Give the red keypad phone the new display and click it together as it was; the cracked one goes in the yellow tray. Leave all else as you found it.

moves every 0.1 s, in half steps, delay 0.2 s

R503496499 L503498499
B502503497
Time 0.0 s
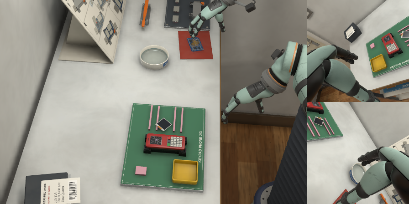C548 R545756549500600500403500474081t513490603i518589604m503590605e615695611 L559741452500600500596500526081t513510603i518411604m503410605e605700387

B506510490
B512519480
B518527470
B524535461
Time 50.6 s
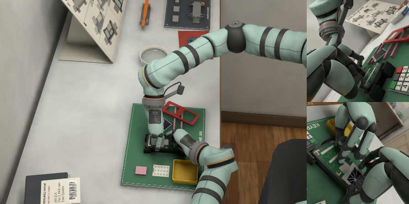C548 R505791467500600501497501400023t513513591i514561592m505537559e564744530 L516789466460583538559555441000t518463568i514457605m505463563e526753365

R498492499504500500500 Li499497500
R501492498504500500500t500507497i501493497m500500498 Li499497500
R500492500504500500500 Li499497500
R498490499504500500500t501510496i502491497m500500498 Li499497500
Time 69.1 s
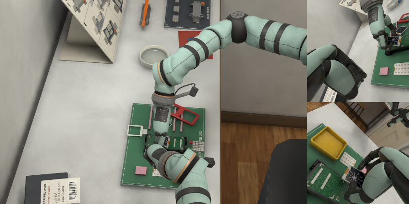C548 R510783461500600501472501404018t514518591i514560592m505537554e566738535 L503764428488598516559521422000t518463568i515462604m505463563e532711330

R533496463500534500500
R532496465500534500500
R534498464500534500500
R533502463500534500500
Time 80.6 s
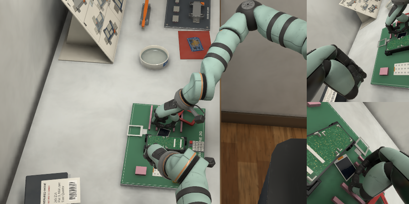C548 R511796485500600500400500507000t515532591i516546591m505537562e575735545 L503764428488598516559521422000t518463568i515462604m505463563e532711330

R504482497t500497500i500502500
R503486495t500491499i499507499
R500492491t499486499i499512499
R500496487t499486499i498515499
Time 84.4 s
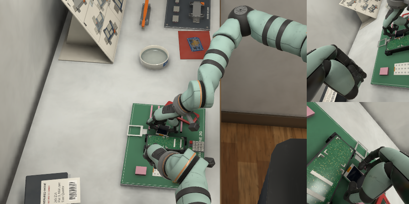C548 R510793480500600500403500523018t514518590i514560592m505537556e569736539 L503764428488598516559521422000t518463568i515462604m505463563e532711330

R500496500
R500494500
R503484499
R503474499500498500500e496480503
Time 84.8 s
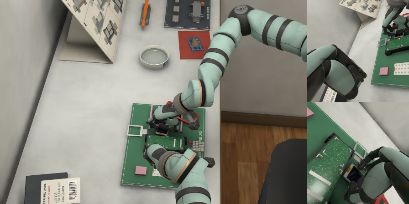C548 R510793480500600500403500523018t514518591i515560592m505537554e569736539 L503764428488598516559521422000t518463568i515462604m505463563e532711330

R501470498500484500500
R501470494500468500500
R499476493500456500500
R497484492500448500500
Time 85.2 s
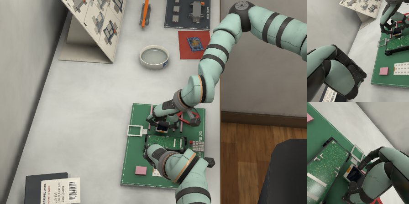C548 R510789480500600500402500518018t513518591i515560592m505537554e570732540 L503764428488598516559521422000t518463568i515462604m505463563e532711330

R497486489500446500500
R496488487498446499500
R494492486498446499500
R495494484498446499500
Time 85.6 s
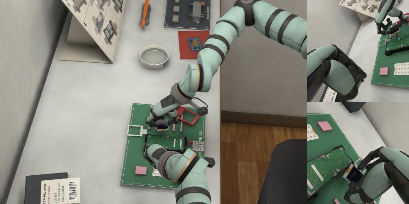C548 R509785478500600501402500480018t513518591i515560592m505537554e573730544 L503764428488598516559521422000t518463568i515462604m505463563e532711330

R497496485498444499500
R497496485500444500500
R495496484499446502500
R495498484499446502500
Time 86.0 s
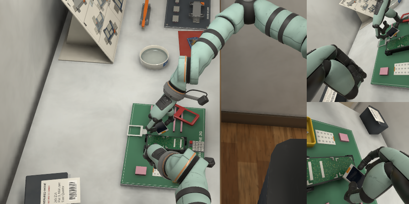C548 R507784475501600501419501441018t513518591i515560592m505537554e573728544 L503764428488598516559521422000t518463568i515462604m505463563e532711330

R496500487500446500500
R496500487500444500500
R497502485500444500500
R497504485500446500500
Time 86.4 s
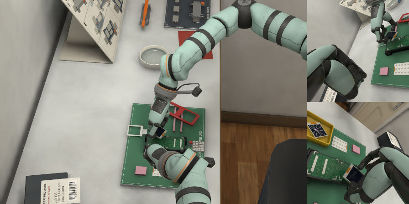C548 R506784471500600500450500414018t513518591i515560592m505537554e570731541 L503764428488598516559521422000t518463568i515462604m505463563e532711330

R497506487500454500500
R500508491500464500500
R502506496500478500500
hold
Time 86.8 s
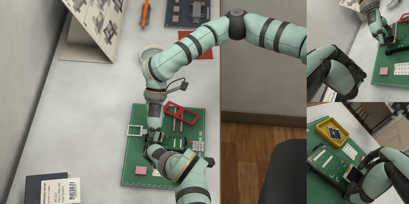C548 R504786468500600500488500401018t513518591i515560592m505537554e564736533 L503764428488598516559521422000t518463568i515462604m505463563e532711330

hold
hold
R503498499502506501500
R504500500502510501500
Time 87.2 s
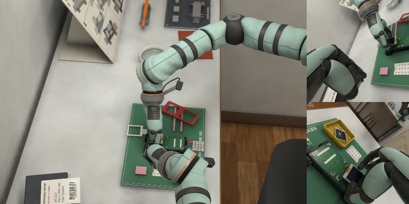C548 R504787468500600500497500400018t513518591i515560592m505537554e563737531 L503764428488598516559521422000t518463568i515462604m505463563e532711330

R504502500
R504504502
R504506502
R502506501
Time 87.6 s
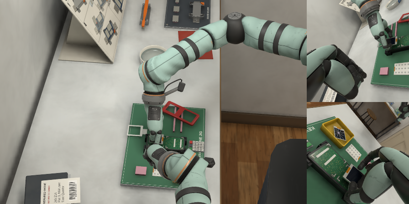C548 R505787468500600501493501400018t513518591i515560592m505537554e563737532 L503764428488598516559521422000t518463568i515462604m505463563e532711330

R502506501
R503506499
R503506499
R503504499t500502499i500496498
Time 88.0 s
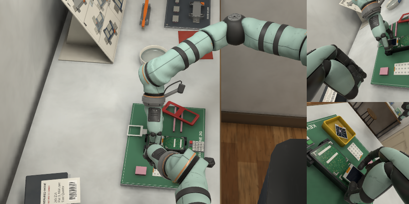C548 R505789468500600501493501400018t513518591i515560592m505537554e563738532 L503764428488598516559521422000t518463568i515462604m505463563e532711330

Rt500501500i500499500
R502500501t500499500i500501500
Rt500498500i500502500
Rt500497500i500503500
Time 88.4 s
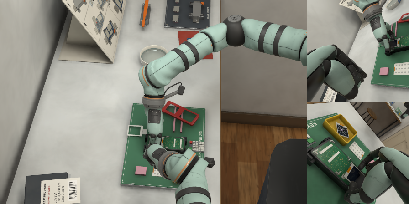C548 R505791468500600501493501400018t513518591i514560592m505537554e563739532 L503764428488598516559521422000t518463568i515462604m505463563e532711330

Rt500497500i500503500
R503496499
Ri500502501
Ri500502500m500500501
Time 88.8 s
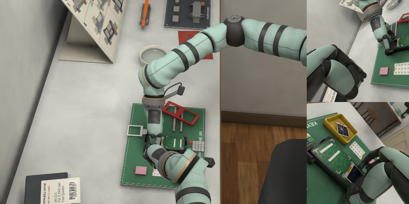C548 R505791468500600501493501400022t513515591i514562591m505537554e563739531 L503764428488598516559521422000t518463568i515462604m505463563e532711330

Rm500500503
Rt500501500i499500500m500500505
Rm500500505
Ri499499500m500500505
R502494501t499497500i499503500
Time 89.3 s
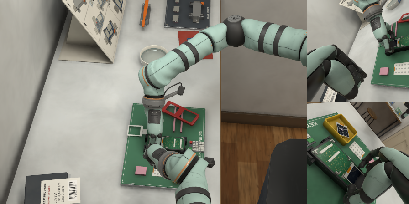C548 R505791468500600501493501400024t513514591i514565592m505537557e563739531 L503764428488598516559521422000t518463568i515462604m505463563e532711330

R501484503t499496500i500504500m500500502
R498474504m500500501
R490470511t500498500
R480472521
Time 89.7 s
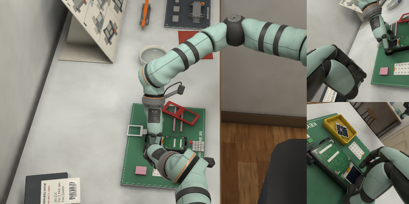C548 R504790468500600501493501400026t513513591i513566592m505537562e563738532 L503764428488598516559521422000t518463568i515462604m505463563e532711330

R471480530
R461490536
R460500538
R463506537
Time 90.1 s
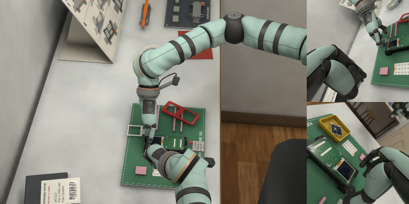C548 R500785472500600501493501400029t513511591i513568592m505537562e562736531 L503764428488598516559521422000t518463568i515462604m505463563e532711330

R473516527
R485528517
R495530511
R500524504
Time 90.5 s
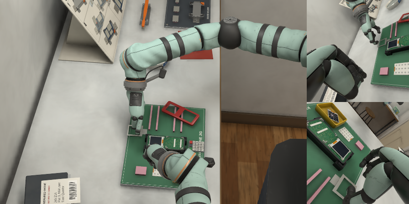C548 R491787480501600500493500400029t513511591i513568592m505537562e559737525 L503764428488598516559521422000t518463568i515462604m505463563e532711330

R502512501
hold
hold
hold
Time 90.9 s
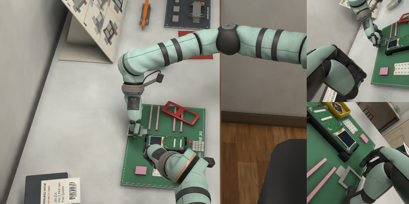C548 R490792481501600501493501400029t513511591i513568592m505537562e558740523 L503764428488598516559521422000t518463568i515462604m505463563e532711330

R503502499
R503510499
R503512499499498502500
R502510501
R502508501
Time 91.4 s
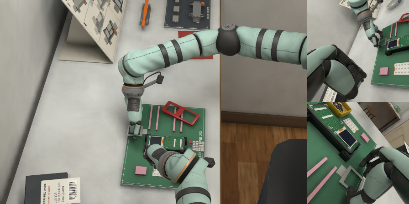C548 R490794481500600501493501400029t513511591i513568592m505537562e558741523 L503764428488598516559521422000t518463568i515462604m505463563e532711330

R504506500
hold
Ri499500500
R502498501t501503500i500497500
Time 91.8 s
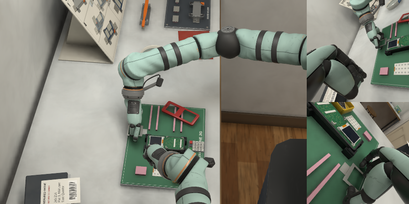C548 R490797481500600500494500400029t513511591i513568592m505537562e558742522 L503764428488598516559521422000t518463568i515462604m505463563e532711330

Rt501506500i500495500
hold
Ri500495500
Rt499498500i500499500
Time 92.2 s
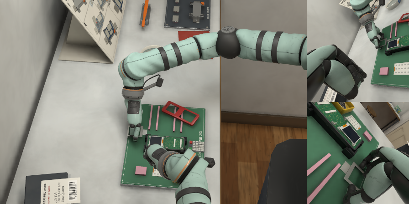C548 R490797481500600500494500400024t513514591i513565591m505537562e558742522 L503764428488598516559521422000t518463568i515462604m505463563e532711330

Rt500501499i501497499m500500499
Rt500502499m500500497
R503496499t501504499i501496499e496492495
R504492500m500500497
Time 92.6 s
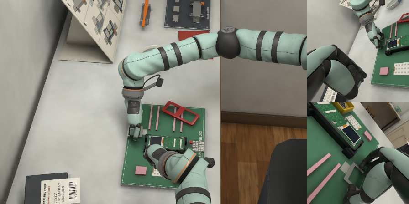C548 R490797481500600500494500400023t513514590i514563591m505537562e558742522 L503764428488598516559521422000t518463568i515462604m505463563e532711330

R504488502i500496499m500500497
R502484501t500505499i500495499
R503482499i500494499m500500497
R503480499
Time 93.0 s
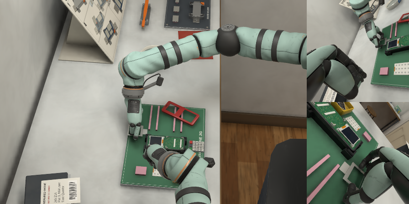C548 R490796481500600500494500400023t514515590i514563591m505537558e558741523 L503764428488598516559521422000t518463568i515462604m505463563e532711330

hold
Rt500506499i501494498m500500498
hold
R504496500
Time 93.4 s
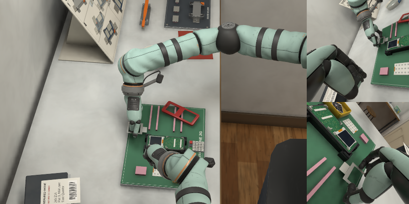C548 R490793481499600500494500400023t514515591i513563592m505537555e558739523 L503764428488598516559521422000t518463568i515462604m505463563e532711330

Rm500501499
hold
R503496499
R503484499
R503472499
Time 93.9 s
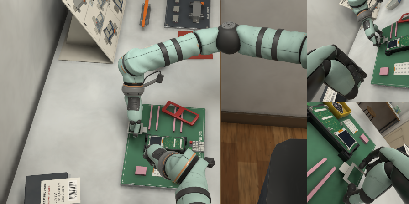C548 R490793481500600500494500400023t514515591i514563592m505537553e558739524 L503764428488598516559521422000t518463568i515462604m505463563e532711330

R509466496
R516464490500502500500
R526470480
R535482471
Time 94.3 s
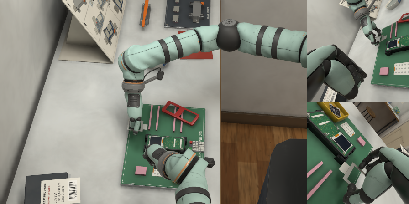C548 R490789481499600500494500400023t514515591i514563592m505538553e558737525 L503764428488598516559521422000t518463568i515462604m505463563e532711330

R543490464498502499500
R551496459
R546506463499502497500
R535512471
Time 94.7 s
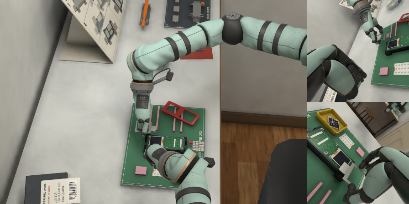C548 R497784474499600500492500400023t514515591i514563592m505538553e562735530 L503764428488598517559521422000t518463568i515462604m505463563e532711330

R523516482
R511516492
R505508498
hold
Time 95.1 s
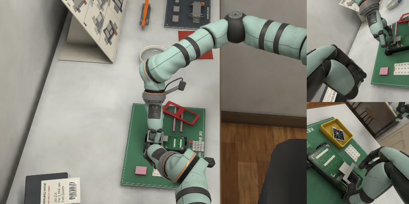C548 R505787468500600500491500400023t514515591i514563592m505538553e564737533 L503764428488598516559521422000t518463568i515462604m505463563e532711330

R503498499
hold
hold
R502496501
hold
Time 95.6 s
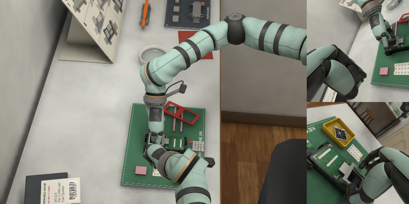C548 R505788467501600500491500400023t514515591i514563592m505538553e564738532 L503764428488598516559521422000t518463568i515462604m505463563e532711330

R501496503
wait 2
R503496499
hold
R503498499t500508498i501492498
hold
R504500500499502502500t500509498i501491497
R504504500e500498500
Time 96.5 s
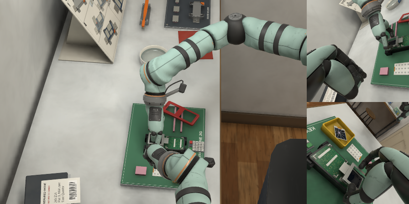C548 R505788468501600500491500400023t514515591i514563592m505538553e564738532 L503764428488598516559521422000t518463568i515462604m505463563e532711330

R502504501e497498496
R502504501
R503506499
R503504499
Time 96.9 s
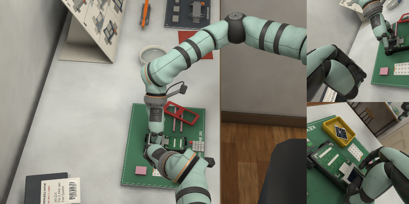C548 R505789468500600500491500400023t514515591i513563592m505538553e564738533 L503764428488598516559521422000t518463568i515462604m505463563e532711330

R503504499
R503506499
R502508501
R502510501
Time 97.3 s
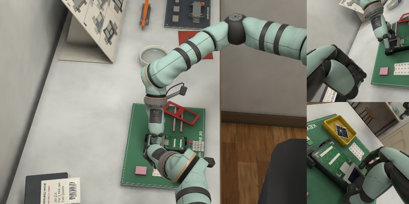C548 R505791468500600500491500400023t513515591i514563592m505538553e564738533 L503764428488598516559521422000t518463568i515462604m505463563e532711330

R502512501
R503514499
R503514499
hold
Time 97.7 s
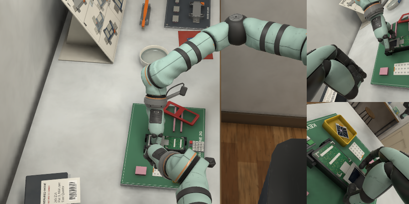C548 R505791468499600500490500400023t514515590i514563591m505538553e564739532 L503764428487598516559521422000t518463568i515462604m505463563e532711330

R503512499
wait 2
R503506499
R503498499t500507499i501493499
Rt500502500i500497500
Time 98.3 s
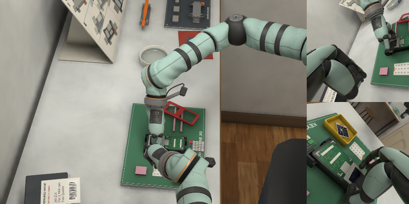C548 R505791468499600500490500400023t514515590i514563591m505538553e564739532 L503764428488598516559521422000t518463568i515462604m505463563e532711330

Rt500499500i500501500
Rt499498500i500502500
hold
Rt499498500i500502500
R503496499
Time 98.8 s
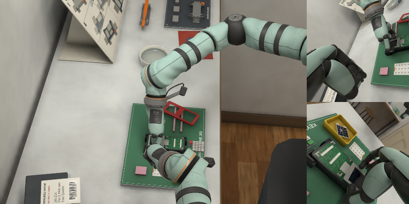C548 R505791468500600500491500400024t513514590i514563591m505538553e564739532 L503764428488598516559521422000t518463568i515462604m505463563e532711330

R503490499t500499500
R502486501
R502482501t501500500i500501500m500499504
R502480501m500500505
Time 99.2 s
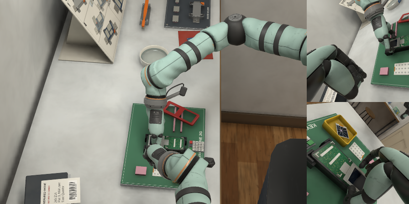C548 R505791467500600500491500400027t513512590i514565591m505538553e564739533 L503764428488598516559521422000t518463568i515462604m505463563e532711330

R502486501m500500505
Rm500500505
R503496499m500499504
Rm500499503
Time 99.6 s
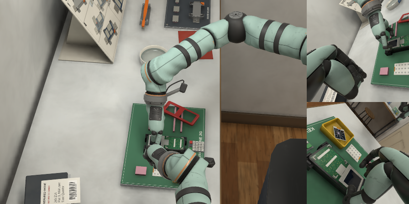C548 R505788468500600500491500400027t513512590i514566591m505537558e564737533 L503764428488598516559521422000t518463568i515462604m505463563e532711330

hold
Rm500500501
R504498500
hold
R503498499
hold
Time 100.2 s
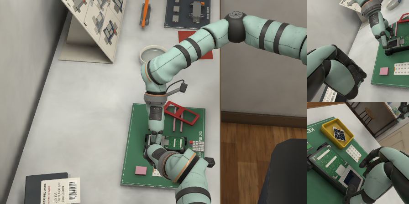C548 R506787468500600500491500400027t513512590i514566591m505536562e564737533 L503764428488598516559521422000t518463568i515462604m505463563e532711330

hold
R504490493t500501500
R504482484
R506482467
R507488452
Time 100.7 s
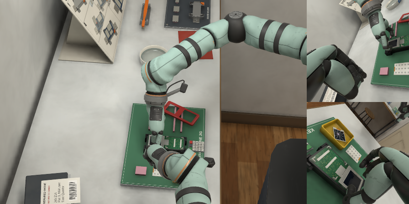C548 R506787467500600500491500400027t513512590i514566591m505536562e564737533 L503764428488598516559521422000t518463568i515462604m505463563e532711330

R506494440
R508498432
R508502441
R507508456
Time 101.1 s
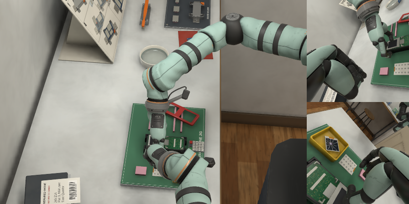C548 R507785457500600500491500400026t513513590i514566591m505536562e560736528 L503764428488598516559521422000t518463568i515462604m505463563e532711330

R506520471
R505530482
R504530493
R503522499
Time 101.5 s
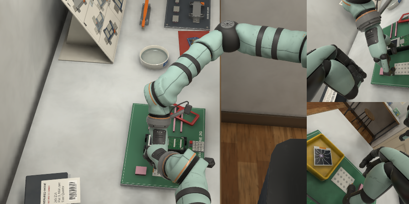C548 R508788446500600500491500400026t513513590i514566591m505536562e557738522 L503764428488598516559521422000t518463568i515462604m505463563e532711330

R504510502
R504502502
hold
hold
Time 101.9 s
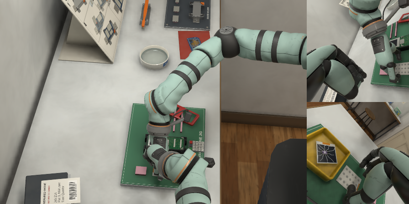C548 R508793445500600500491500400026t513513590i514566591m505536562e557741521 L503764428488598516559521422000t518463568i515462604m505463563e532711330

R502502501
R502508501503500499500
R502510501
R499510502
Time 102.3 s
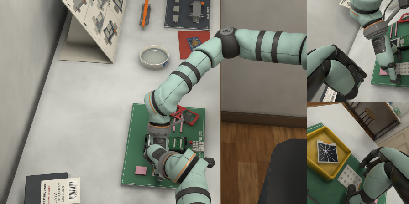C548 R508794445500600500491500400026t513513590i514566591m505536562e558741521 L503764428488598516559521422000t518463568i515462604m505463563e532711330

R501508503
R502504501
hold
hold
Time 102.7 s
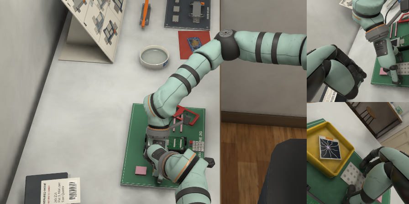C548 R507797445500600501491501400026t513513590i514566591m505536562e557743520 L503764428488598516559521422000t518463568i515462604m505463563e532711330

Rt500502500i500498501
Rt500505500i500496501
hold
R504500502i500495501
Ri500495500
Rt500497500i500499500
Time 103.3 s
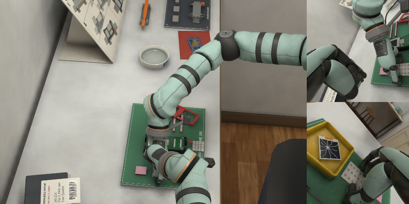C548 R507797445500600501491501400021t513516590i514563591m505536562e557743520 L503764428488598517559521422000t518463568i515462604m505463563e532711330

Rt500500499i500497499m500500498
Rt500502499m500500497
Rt500504499i500496499
R504496502m500500497
